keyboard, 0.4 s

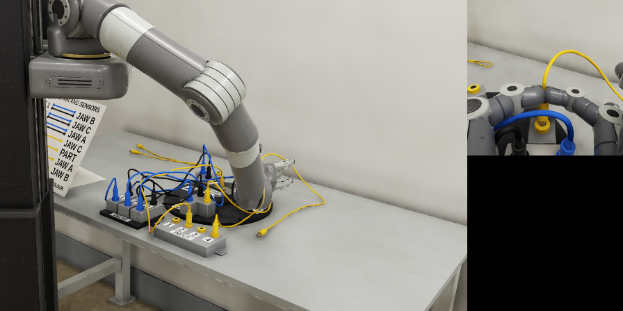R 109 533 1597, 11 10 99, 99 2 -11, 0, tips 0 -13 159, 30 94 177, 0 8 161, -30 95 176. Base. Camera 636, 2 30 96, 100 -6 0

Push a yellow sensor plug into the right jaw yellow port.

> a2 f3 s7 thumb 0 -4 4 index 0 5 -3 middle 0 6 7 ring 0 4 -2
